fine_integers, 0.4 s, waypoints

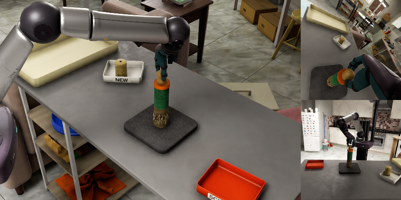R 645 122 246, -1 0 -100, 11 99 0, 33, tips 15 22 124, 24 70 125, 6 70 125, -10 42 56, -22 41 51. Base. Camera 371 -842 889, 19 78 -60, 97 -24 0
64544,12162,24611,-1676,-31315,12,3271,1467,2229,12435,2379,6975,12511,611,7025,12494,-971,4244,5618,-2188,4149,5117,0,0,0

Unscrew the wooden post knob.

64589,12263,24565,-15807,-27135,16,4620,1535,1578,12437,2348,7677,12502,608,7670,12475,-972,4145,6018,-2088,3949,5617,0,6,-1
